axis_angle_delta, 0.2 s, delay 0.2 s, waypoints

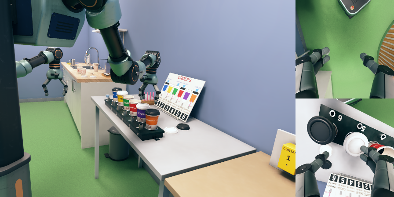R 582 -238 184, 0 0 -100, 29 96 0, 78, tips 0 -48 145, 12 46 147, -12 46 147. L 441 312 162, 0 0 -100, -74 67 0, 76, tips 0 48 145, 12 -46 147, -12 -46 146. Base. Camera -448 -604 459, 91 33 -24, 36 -93 7

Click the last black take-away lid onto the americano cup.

right position: 0.2 -0.1 -0.1; rotation: 0.69 0.72 0.12 0.1; gripper: 7.8; thumb: 0.0 0.0 0.0; index: 0.0 -0.1 0.0; middle: 0.0 0.0 0.0
left position: 0.2 -0.1 0.0; rotation: -0.95 -0.27 -0.17 0.5; gripper: 7.7; thumb: 0.0 0.0 0.0; index: 0.0 0.1 0.0; middle: 0.0 -0.1 0.0
base: 6.3 -3.5 -0.1
